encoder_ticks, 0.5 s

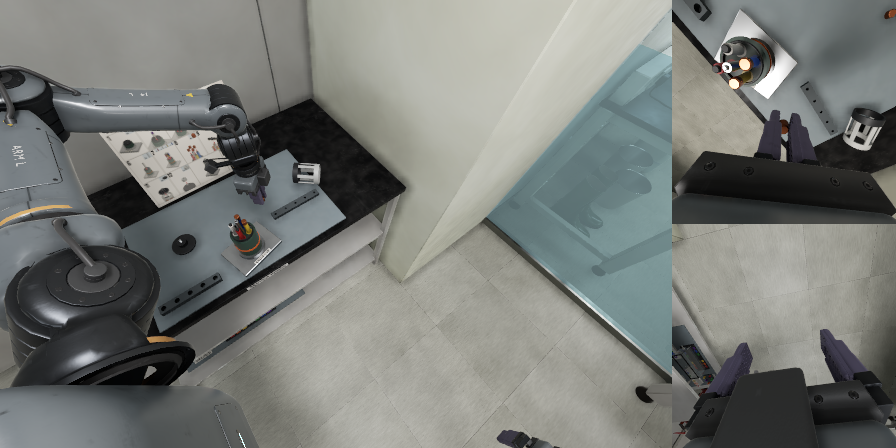R joints 4 1 7 96 1 -100 -8, 455 -300 837, 0 0 -100, 0 -100 0, 94. L joints 52 100 -72 111 -69 -2 57, 290 560 988, 0 1 -100, 70 71 1, 13. Torso joints 506. Base. Head 55 59. Camera 199 55 1624, 29 42 -86, 82 -58 0
2098,2055,2131,3136,2056,909,1957,94,2640,3184,1228,3308,1258,2029,2699,13,506,0,0,2048,2670,2724

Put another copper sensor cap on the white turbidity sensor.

2098,2055,2130,3137,2056,908,1957,94,2646,3386,1108,3470,1379,2034,2866,0,506,0,0,2048,2670,2724
